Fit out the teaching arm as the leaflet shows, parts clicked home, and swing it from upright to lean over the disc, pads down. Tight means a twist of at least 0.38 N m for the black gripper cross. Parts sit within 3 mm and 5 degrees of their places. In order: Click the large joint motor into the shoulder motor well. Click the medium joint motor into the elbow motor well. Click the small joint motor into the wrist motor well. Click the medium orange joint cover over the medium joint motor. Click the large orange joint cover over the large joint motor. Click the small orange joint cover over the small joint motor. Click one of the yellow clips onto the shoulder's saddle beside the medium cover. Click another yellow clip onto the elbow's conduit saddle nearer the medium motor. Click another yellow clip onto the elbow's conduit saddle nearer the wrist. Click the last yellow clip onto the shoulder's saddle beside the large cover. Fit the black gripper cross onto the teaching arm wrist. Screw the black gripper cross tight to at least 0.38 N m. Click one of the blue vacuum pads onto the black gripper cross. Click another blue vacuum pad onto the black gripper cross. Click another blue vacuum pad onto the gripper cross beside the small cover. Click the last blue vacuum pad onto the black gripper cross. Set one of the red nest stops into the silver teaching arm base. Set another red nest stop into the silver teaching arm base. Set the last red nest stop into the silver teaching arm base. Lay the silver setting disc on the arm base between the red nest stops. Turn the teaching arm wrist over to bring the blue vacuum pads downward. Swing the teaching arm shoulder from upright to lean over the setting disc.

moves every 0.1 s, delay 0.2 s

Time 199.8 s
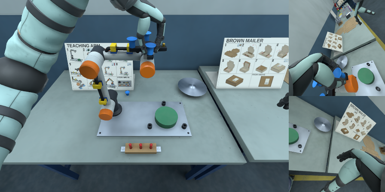C546 R587556290481594472553534578081t513490603i518589604m503590605e616502216 L504534326501600501414502449019t512479605i518448606m503448605e431539300 E500536

L499490498t501484500i500511500m501511500
L498497499i500513500m500512500
Lt500493499i500504499m500502499
Li500503499m500503499
L499499499t500498499i500503499
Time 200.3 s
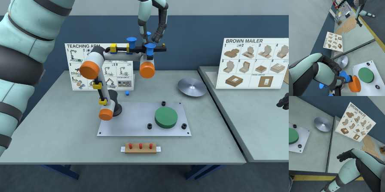C546 R587557290481594472553534578081t513490603i518589604m503590605e616502217 L504528326498600501414499449012t513473605i518449606m504449606e433533300 E500536

Lt500494498i500505499m500504499
Lt500500501i500501500m500501500
Lt500501500
Lt500497499i500502500m500501500
Lt500501500i500499500m500500501
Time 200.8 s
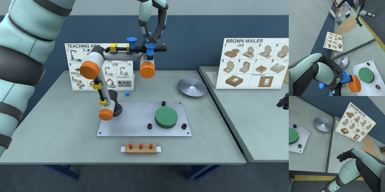C546 R587557290481594472553534578081t513490603i518589604m503590605e616502217 L504528326498600501414499449004t513469604i518453605m504452605e433533300 E500536

L499503498t500501501i500499501
L498507498m500499500
L498509499
L498510500
hold
L497509501i500500499
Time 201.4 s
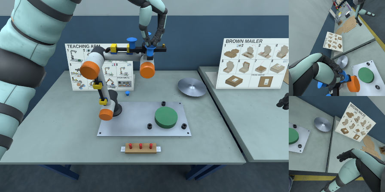C546 R587557290481594472553534578081t513490603i518589604m503590605e616502217 L504530326498600502414499449004t513468604i518452606m504452605e432535301 E500536

Lt499502500i500501499
L496507501t499503500
Lt499504501i499503499
L496505501t499505501
L496495501t499505502i499504500m500500501
